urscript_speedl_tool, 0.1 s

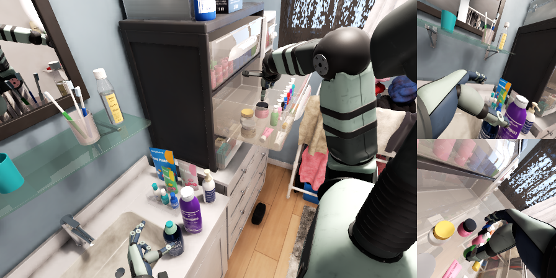R 198 380 801, -6 98 19, 34 -16 93, 74, tips 12 -4 105, 20 82 105, 6 83 105, -9 34 55. L -176 545 309, 39 31 87, 86 23 -46, 81, tips 12 11 103, 20 -89 104, 6 -90 105, -9 -34 55. Camera 774, -4 60 80, 100 7 0

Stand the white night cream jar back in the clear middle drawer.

speedl(in_tool([-0.046, -0.012, -0.086, -0.15, 0.08, -0.01]), a=5) # right
rq_move(20) # right
set_thumb([0.000, 0.000, 0.000]) # right
set_index([0.000, 0.000, 0.000]) # right
set_middle([0.000, 0.000, 0.000]) # right
set_ring([0.000, 0.000, 0.000]) # right
speedl(in_tool([0.000, 0.000, 0.000, 0.00, 0.00, 0.00]), a=5) # left
rq_move(0) # left
set_thumb([0.000, 0.000, 0.000]) # left
set_index([0.000, 0.000, 0.000]) # left
set_middle([0.000, 0.000, 0.000]) # left
set_ring([0.000, 0.000, 0.000]) # left
